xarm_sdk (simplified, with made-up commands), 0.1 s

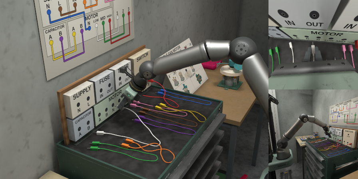R 739 29 1046, 57 10 -82, 17 -99 0, 12. Camera -7 1069 1732, 49 -76 -43, -85 -53 -3
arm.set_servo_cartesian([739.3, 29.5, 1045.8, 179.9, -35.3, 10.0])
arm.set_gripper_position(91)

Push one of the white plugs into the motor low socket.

arm.set_servo_cartesian([732.7, -17.0, 1047.8, 179.9, -35.8, 3.0])
arm.set_gripper_position(0)
